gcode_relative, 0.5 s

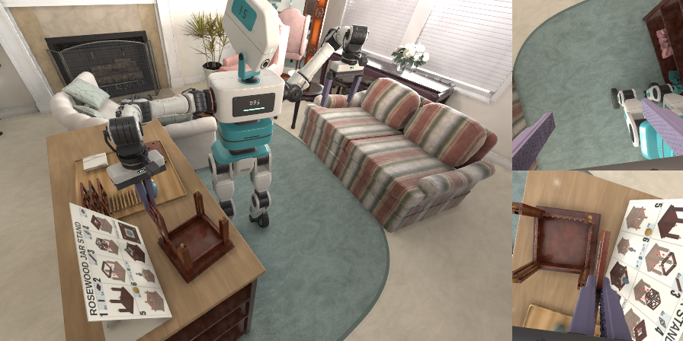R 525 -481 1143, 0 -3 -100, 36 -93 2, 7. L 298 324 1266, 0 0 -100, 0 -100 0, 128. Base. Camera 1061 -381 1716, -68 31 -67, 36 93 6

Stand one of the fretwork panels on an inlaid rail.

T1 G91 G1 X5.1 Y27.9 Z-33.9 A0.7 B0.0 C0.8 S0.3
